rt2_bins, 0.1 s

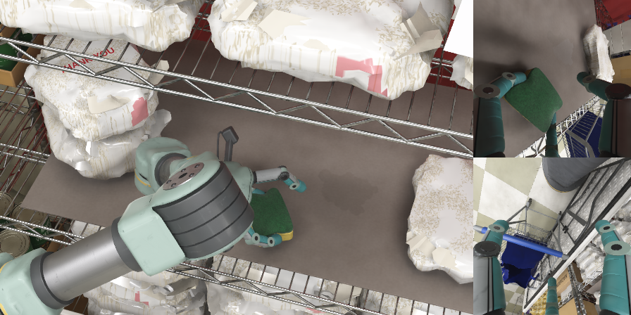R 447 69 231, 0 0 -100, 0 100 0, 142, tips 0 -82 147, 71 41 147, -71 41 147. L 360 619 46, 65 40 -64, 55 34 77, 91, tips 0 53 147, 46 -28 146, -45 -28 147. Camera 530 -162 1080, -19 63 -75, 96 29 0

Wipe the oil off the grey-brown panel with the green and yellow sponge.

0 128 128 128 128 128 128 0 128 128 128 128 128 128 128 128 128 128 128 128 128 128 128 119 128 128 128 128 128 128 128 129 128
